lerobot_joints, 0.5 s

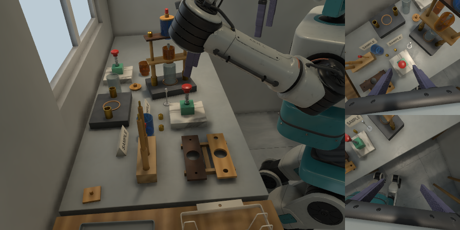R joints -13 137 46 120 -38 87 -127, 306 -211 288, 0 0 -100, 0 -100 0, 128. L joints 122 29 -101 104 -73 88 -96, 451 107 222, 20 4 -98, 21 -98 0, 72. Torso joints 278. Base. Camera 37 827 636, 46 -66 -60, -84 -55 -4
{"right_j1.pos": -12.7, "right_j2.pos": 136.5, "right_j3.pos": 46.4, "right_j4.pos": 119.6, "right_j5.pos": -38.5, "right_j6.pos": 86.6, "right_j7.pos": -127.1, "right_grip.pos": 100, "left_j1.pos": 122.4, "left_j2.pos": 29.3, "left_j3.pos": -100.7, "left_j4.pos": 104.1, "left_j5.pos": -73.3, "left_j6.pos": 87.9, "left_j7.pos": -95.7, "left_grip.pos": 56, "t1.pos": 278.3, "forward.pos": 0.0, "left.pos": 0.0, "turn_left.pos": 0.0}

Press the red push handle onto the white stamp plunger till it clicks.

{"right_j1.pos": -12.7, "right_j2.pos": 136.5, "right_j3.pos": 46.4, "right_j4.pos": 119.6, "right_j5.pos": -38.5, "right_j6.pos": 86.6, "right_j7.pos": -127.1, "right_grip.pos": 100, "left_j1.pos": 123.3, "left_j2.pos": 29.2, "left_j3.pos": -99.8, "left_j4.pos": 103.4, "left_j5.pos": -72.1, "left_j6.pos": 89.2, "left_j7.pos": -96.0, "left_grip.pos": 56, "t1.pos": 278.3, "forward.pos": -0.2, "left.pos": 0.0, "turn_left.pos": 0.0}
